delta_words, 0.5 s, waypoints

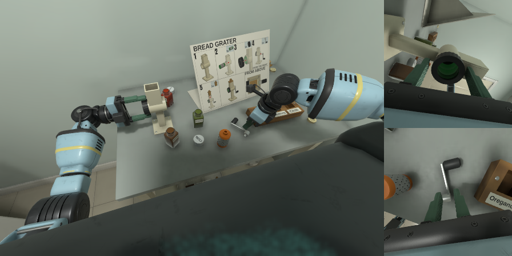R 234 475 381, -18 97 16, 63 -1 78, 24. L -180 399 404, 96 1 28, -3 -99 13, 72. Base. Camera 535, 0 80 60, 100 0 0

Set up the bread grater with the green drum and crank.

R left 8 down 46 away 2 cw 1 L right 0 tipaway 0 B500500500
